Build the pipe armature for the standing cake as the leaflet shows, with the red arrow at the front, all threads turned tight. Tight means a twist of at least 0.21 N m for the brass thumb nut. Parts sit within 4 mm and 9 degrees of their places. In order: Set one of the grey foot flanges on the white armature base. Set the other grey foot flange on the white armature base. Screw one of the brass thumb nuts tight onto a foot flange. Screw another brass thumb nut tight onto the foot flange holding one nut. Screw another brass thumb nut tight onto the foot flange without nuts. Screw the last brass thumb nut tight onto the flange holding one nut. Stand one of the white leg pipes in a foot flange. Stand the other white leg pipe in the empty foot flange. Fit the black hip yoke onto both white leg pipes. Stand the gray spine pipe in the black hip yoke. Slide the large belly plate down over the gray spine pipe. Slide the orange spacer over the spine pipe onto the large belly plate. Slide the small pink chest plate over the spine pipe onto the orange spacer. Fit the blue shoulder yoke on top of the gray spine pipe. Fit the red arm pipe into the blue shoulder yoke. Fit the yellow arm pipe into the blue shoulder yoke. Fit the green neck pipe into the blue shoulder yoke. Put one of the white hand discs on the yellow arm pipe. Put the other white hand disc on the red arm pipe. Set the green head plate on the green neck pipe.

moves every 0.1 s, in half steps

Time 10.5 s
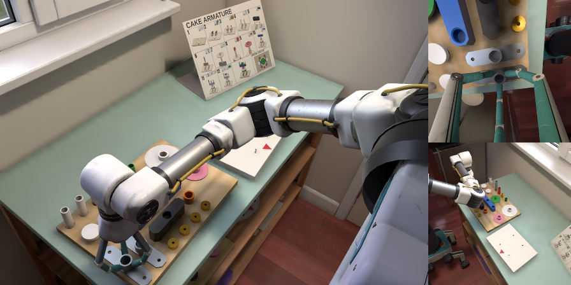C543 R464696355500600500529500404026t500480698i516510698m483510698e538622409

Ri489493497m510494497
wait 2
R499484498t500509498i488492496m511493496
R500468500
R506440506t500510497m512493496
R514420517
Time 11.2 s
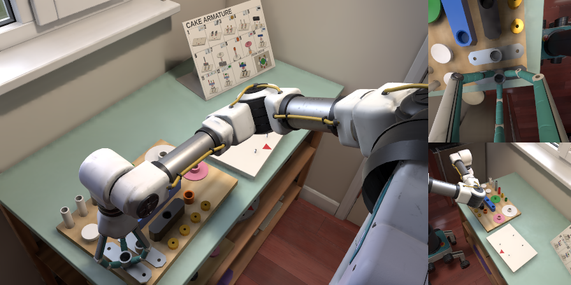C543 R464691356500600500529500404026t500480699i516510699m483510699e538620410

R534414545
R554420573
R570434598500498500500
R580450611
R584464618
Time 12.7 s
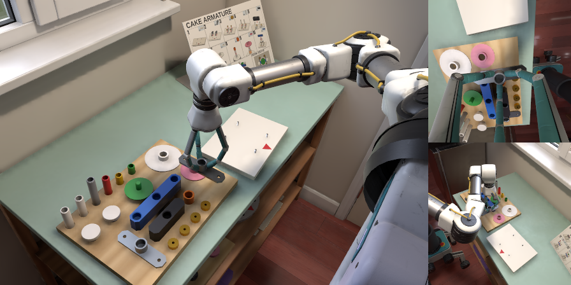C543 R508675420500600500532500405026t500480699i516510699m483510699e596597433

R589506622502498499500
R589508622
R587508623
R586512622500498500500
R586514622
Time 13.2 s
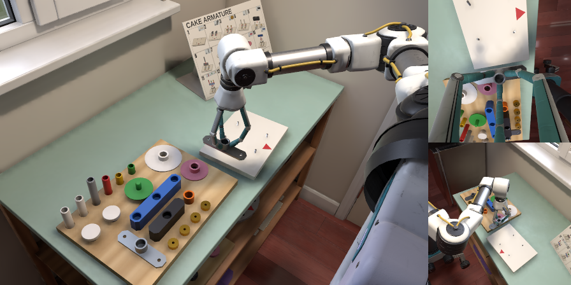C543 R523677442500600500533500405026t500480699i516510699m483510699e613590432

R586516622501498502500
R585518620503498501500e538474490
R581520613
R573522603
R562522587
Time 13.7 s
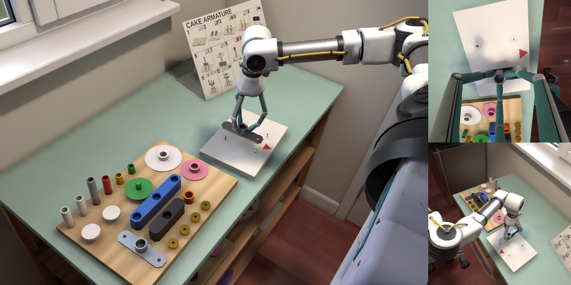C543 R538682465500600500534500406026t500480699i516510699m483510699e620586430

R551520572
R539518554
R529514539
R519512526
R511508517
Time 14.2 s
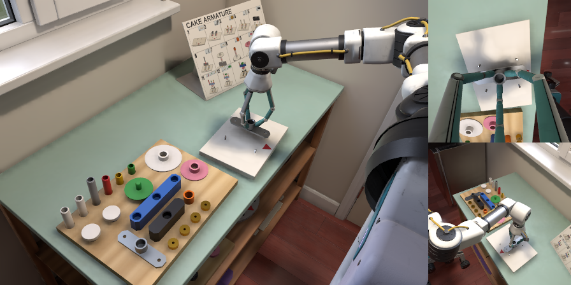C543 R545686476500600500534500406026t500480699i516510699m483510699e621586429

R507504508500498500500
hold
hold
R502498499t500509498i488491495m512494496
hold
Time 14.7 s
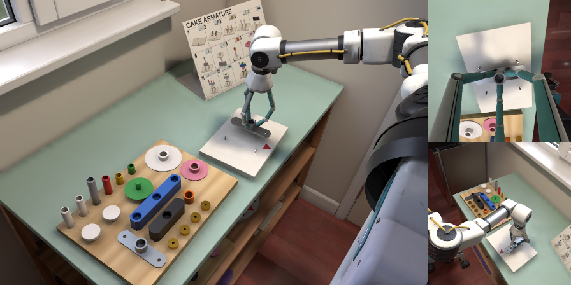C543 R546687478500600500535500406026t500480699i516509699m483510699e621586430

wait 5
R500494496
hold
hold
hold
hold
R505498504500502500500
R510502510
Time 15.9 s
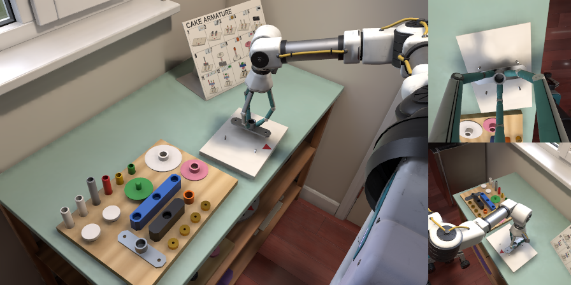C543 R546687478500600500534500406026t500480699i516509699m483510699e621586429

R513504516
R512506518500502500500i487493495m511492496
R511508517
R510508513500502500500
R506508506
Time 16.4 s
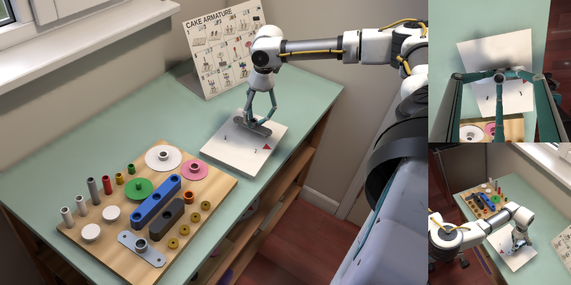C543 R549689482500600500533500406026t500480699i516510699m483509699e620587430

R503508501i489492496m513494496
R501508497
R501510497
R501512497
R501516497
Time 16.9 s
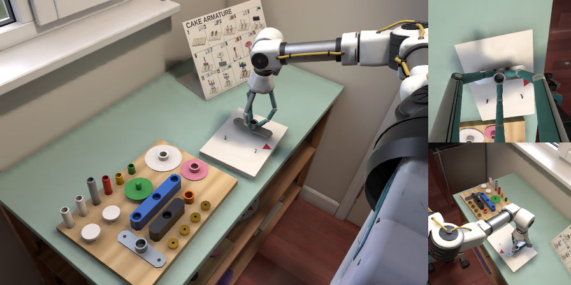C543 R549691482500600500533500406026t500480699i516509699m483510699e619588430

R501516497
R501516497
R501510497
hold
hold
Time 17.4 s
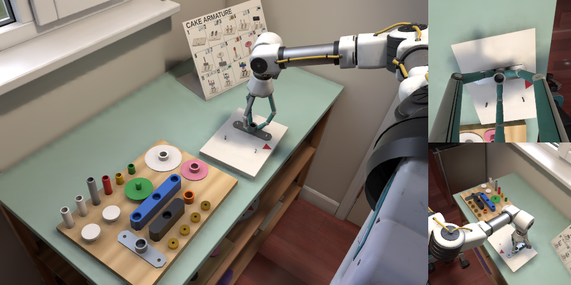C543 R549694482500600500533500406026t500480699i516509699m483510699e619589430

hold
Rt500507498i490494497m509495497
Rt500502499i497498499m503498499
Rt500499500i501500500m499500500
Rt500499500i501501500m499501500
Rt500498500i501501500m499501500
Rt500498500i502501500m498501500
Rt500495500i505503500m495503500
Rt500495500i505503500
Rm496502500
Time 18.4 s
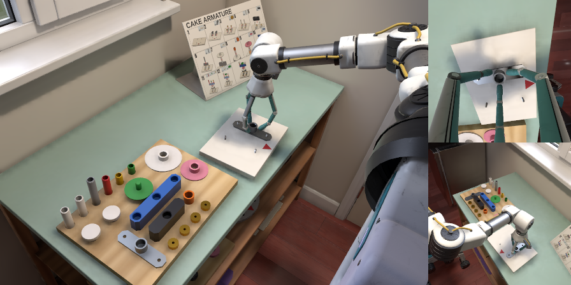C543 R549694482500600500533500406038t500474699i522512699m478513699e619589430

Ri502501500
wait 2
R500482496
R497464495
R489436481
R477418462500498500500
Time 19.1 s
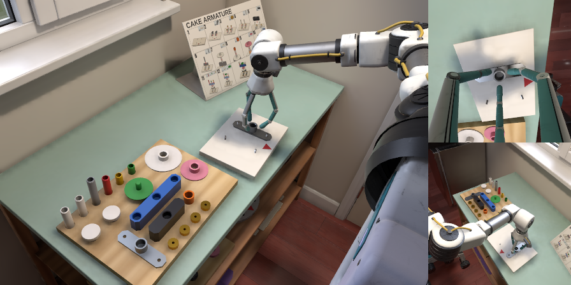C543 R549691482500600500533500406043t500472699i524514699m476514699e620588430

R457412435500496500500
R440418408
R427432389500494500500
R419446378500494500500e483498507
R416456373500492500500e474504510
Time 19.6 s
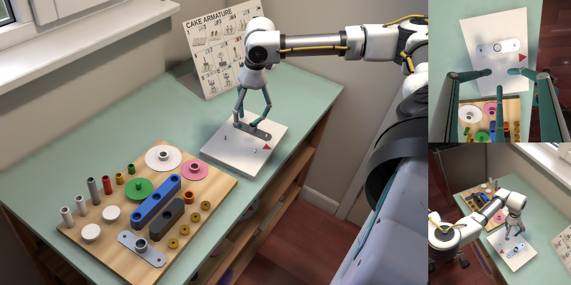C543 R538676466500600500536500407043t500472699i524514699m476514699e621585430

R414464369500492500500e466510512
R413472368500492500500e453516515
R411476369498492501500
R413482368497492499500
R411484369498492501500
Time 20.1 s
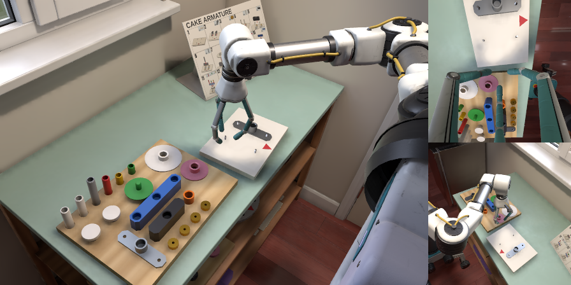C543 R521671441500600500540500409043t500472699i524514699m476514699e612588432

R412490366500492500500
R412492366500492500500
R412496366
R410498367500492500500
R413502368500492500500e389540498
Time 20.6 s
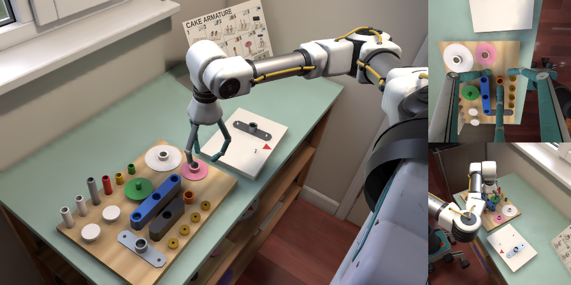C543 R504670416500600500545500411043t500472699i524514699m476514699e594596434

R412506366500492500500e383538492
R413510368500492500500
R413514368
R413522368498494501500
R415528371498494501500
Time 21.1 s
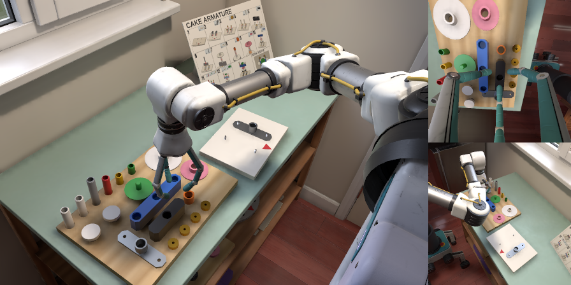C543 R489672394500600500549500413043t500472699i524514699m476514699e569604430

R420536377498494501500
R426540388501494502500
R439544406
R452546426501496502500
R467544449
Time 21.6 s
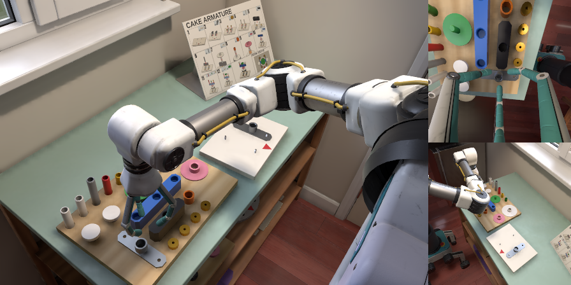C543 R474681371500600500552500415043t500472699i524514699m476514699e550613421

R479540466
R489532481
R496524489
R499514494
hold
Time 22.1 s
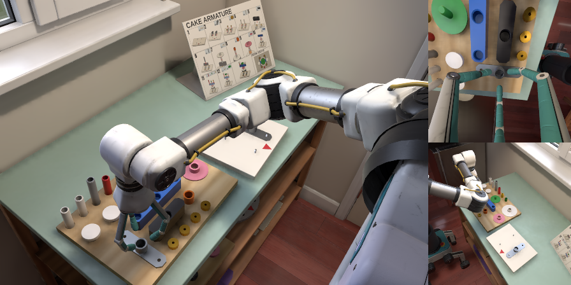C543 R471687367500600500553500415043t500472699i524514699m476514699e547616418

hold
R501500497
hold
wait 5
R499512498
R499524498
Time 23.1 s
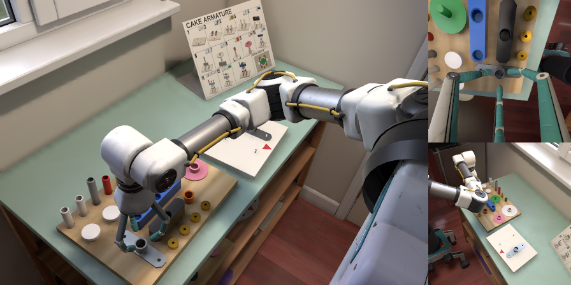C543 R471688367500600500553500415043t500472699i524514699m476514699e547617418

R499536498
R499540498
R501536497
R501526497
hold
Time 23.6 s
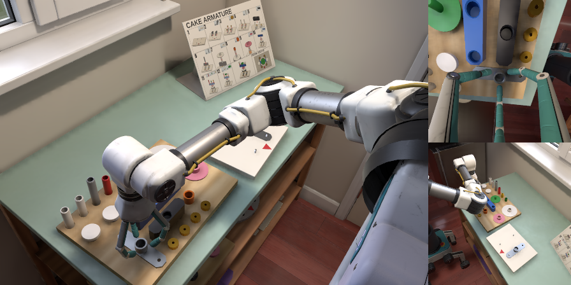C543 R471695367500600500553500415043t500472699i524514699m476514699e548619416

R501506497
hold
Rt500502500i498499500m501499500
Rt500508500i493496500m506496500
Rt500501500i499500500m501500500
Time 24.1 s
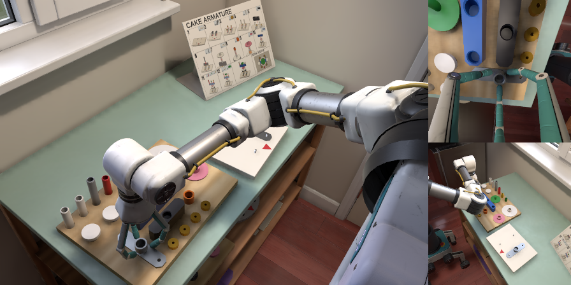C543 R471696367500600500553500415037t500475699i522512699m478513699e548620416

Rt500504499i493496499m507496499
Rt500502500i498499500m501500500
Rt500503501i497498501m503498501
Rt500503501i501501501m498501501
Rt500501500i499500500m501500500
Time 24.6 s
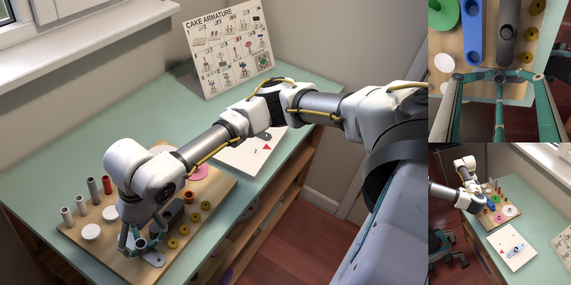C543 R471696367500600500553500415030t500480700i518511700m481511700e548620416

Rt500504498i494496498m506497498
Rt500508497i488493496m511493496
Rt500510497i486492495m513492496
hold
hold
R501482497
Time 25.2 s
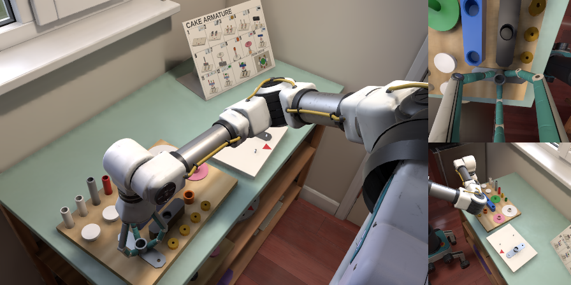C543 R471696367500600500553500415026t500481699i516510699m482510699e548620416

R501464497
R500434500
R506412506
R521408530
R544420558499498498500
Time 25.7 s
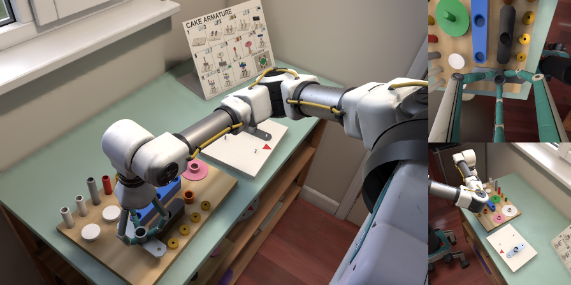C543 R472683369499600500553500415026t500481699i516510699m482510699e548615419

R565440588
R580458607
R587472616500498500500
R590480621
R591488623502498499500
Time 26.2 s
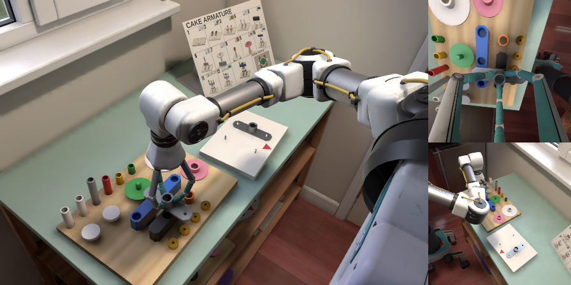C543 R487677390499600500554500416026t500481699i516510699m482510699e568607429

R591494623
R591498623502498499500
R591502623
R591504623502498499500
R591506623e616450502
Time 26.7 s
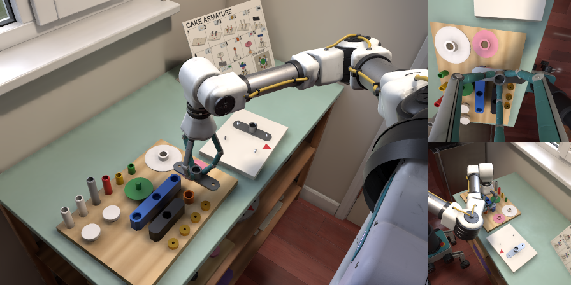C543 R504677415500600500555500416026t500481699i516510699m482510699e592599433

R591510623502498499500
R592512625500498500500
R590516626500498500500
R589518622500498500500
R583522616i488492495m513494495
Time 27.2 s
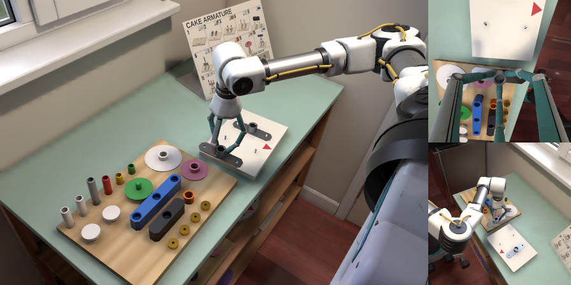C543 R521681439500600499556500417026t500481699i516510699m482510699e610591432

R577522606502498499500
R567522591
R555522575
R541520557
R530518541
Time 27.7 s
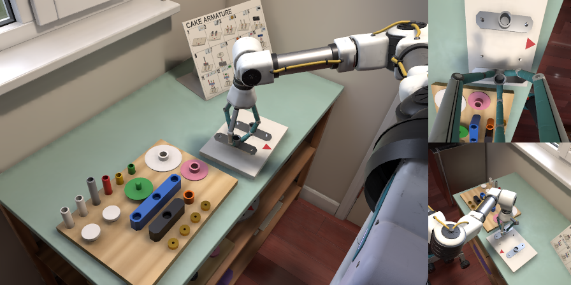C543 R533686456500600500556500417026t500481699i517509699m483510699e617588430

R520514528
R514510517m511493496
hold
R504502503
hold
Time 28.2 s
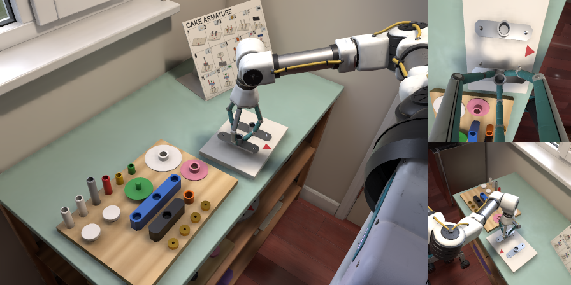C543 R535688459500600500556500417026t500481699i517509699m483510699e618588430

hold
Ri487494495
R501496497
hold
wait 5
R505498504501498502500i488493496m513493496
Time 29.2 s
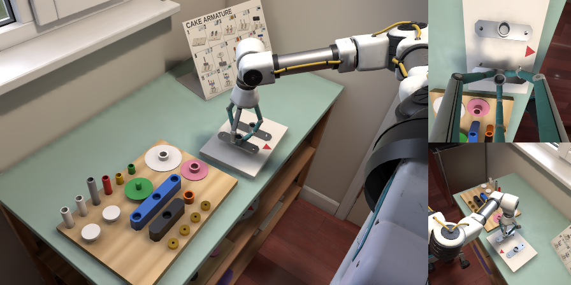C543 R535688459500600500556500417026t500481699i516510699m482510699e618589430

R510500510
R514502517500496504500
R515504519
R513504516
R510506510501498502500
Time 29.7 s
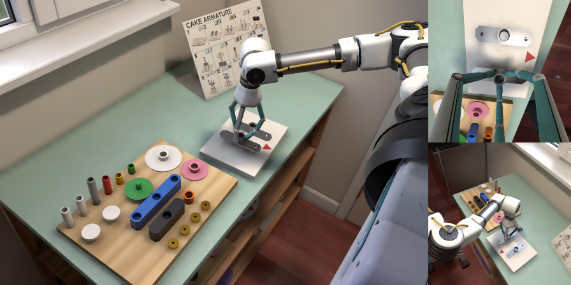C543 R537689462499600500558501418026t500481699i516510699m482510699e620588430

R506506506501498502500
R504508503
R502510499
R501512497
R500514496
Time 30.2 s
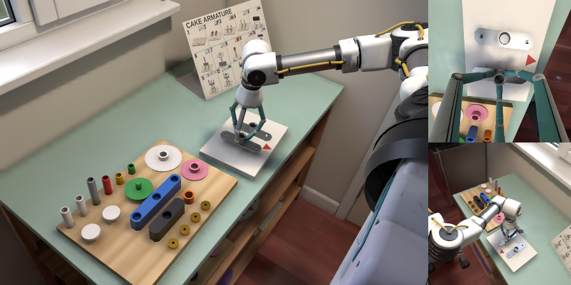C543 R537691463498600500559501419026t500481699i516510699m482510699e620588430

R500514496
R500516496
R501516497
hold
hold
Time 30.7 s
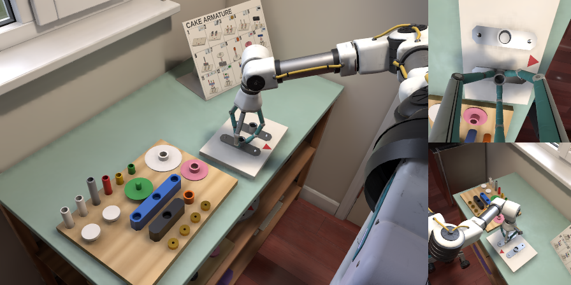C543 R537695463498600500559501419026t500481699i516510699m482510699e619590430

R501500497
hold
Ri489492496
hold
Rt500506498i491494497m510495497
Rt500502499i497498499m503498499
Rt500499500i500501500m499500500
Rt500499500i501501500m499501500
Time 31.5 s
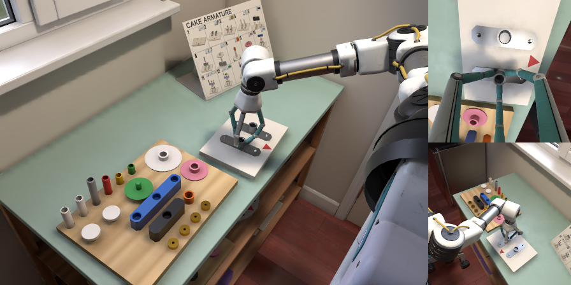C543 R537695463498600500559502419028t500480699i518510699m482510699e619590430

Rt500499500i501501500m498501500
Rt500498500i502501500m498501500
Rt500495500i505503500m496503500
Rt500494500i505503500
Rm497502500
Rt500498501
hold
